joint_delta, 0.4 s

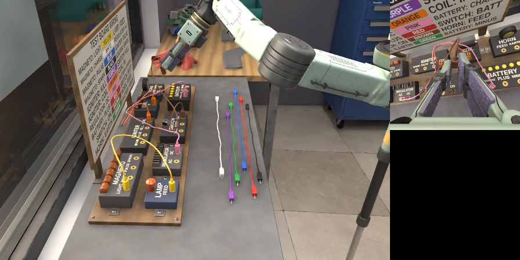R joints -29 109 78 98 109 91 -54, 833 -173 203, 63 9 -77, -17 -95 -25, 11. Torso joints 606. Base. Camera 697 854 594, 5 -85 -52, -100 -4 -2

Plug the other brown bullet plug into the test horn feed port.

R630475579455636487267489
